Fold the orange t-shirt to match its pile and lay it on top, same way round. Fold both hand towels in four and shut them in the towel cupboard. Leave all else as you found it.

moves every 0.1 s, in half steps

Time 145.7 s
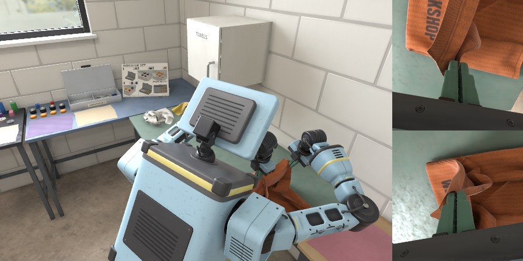C531 R608688484488592537547538420002e626663391 L566689462506598520550514415003e507632505

R487500532500494500500 L491500523500494500500 B497499486
R485500534500494500500 L490500525500494500500 B496499485
R482500537500494500500 L488500529500494500500 B496499483
R481500541501492499500 L486500529501492501500 B495499481
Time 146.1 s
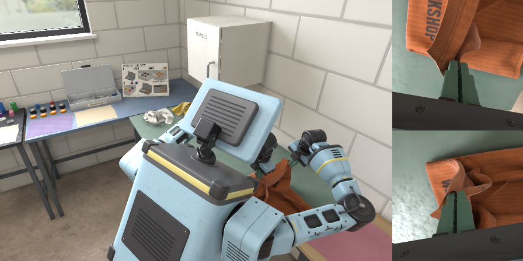C531 R608688484487592537547538421002e623662390 L566688462506598520550514414003e508632506

R481500545501492499500 L486500532501492501500 B495498480
R479500545501492501500 L487500532500492500500 B495498479
R478500546501492501500 L486500534500492500500 B495498478
R476500550500492500500 L483500537500490500500 B494498478
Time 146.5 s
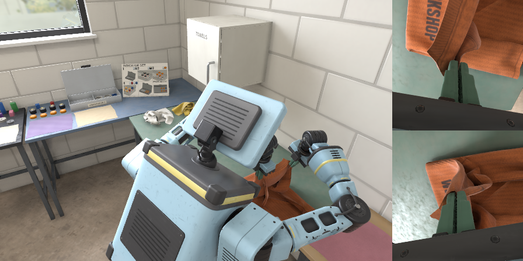C531 R608689484487592537547539421002e619662389 L566689462506598520550514414003e510632507

R476498552500490500500 L484500537500490500500 B494498477
R477498549501490499500 L483500536500492500500 B494499477
R478500550501492499500 L484500536500490500500 B494499476
R477500551500492500500 L483500538500490500500 B494498477
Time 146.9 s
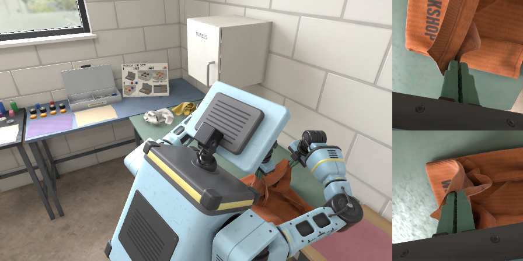C531 R608688484488592537547538421002e613661389 L566689462506598520550514415003e511632509

R477500551500490500500 L484500539502492501500 B495498477
R477500548500490500500 L484500536502492501500 B495498477
R478502549500492500500 L485500536500490500500 B494498477
R478500546500492500500 L485498534500490500500 B494498479
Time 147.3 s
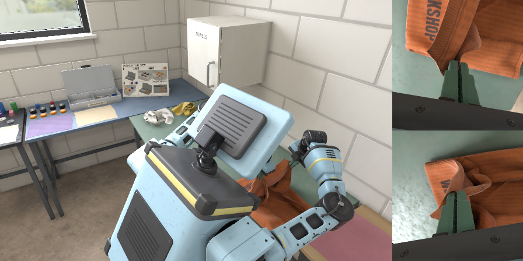C531 R608689483487592537547538420002e605659389 L566689462506598520550514414003e513633510

R479498544501492498500 L485498531500492500500 B495498480
R482500541501494498500 L487500530500494500500 B496499481
R485502541500494500500 L490502529500494500500 B496499482
R485500538502494501500 L490502527500494500500 B496499484
